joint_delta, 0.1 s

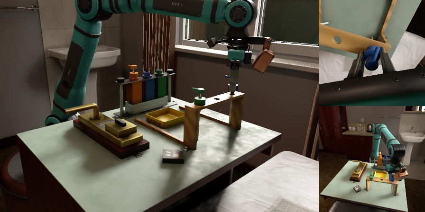R joints -19 18 79 0 83 -9, 799 258 157, -1 0 -100, -47 88 0, 32. Camera 1263 -513 386, -68 65 -33, 69 73 1

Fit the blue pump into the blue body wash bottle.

R500501439500561500490
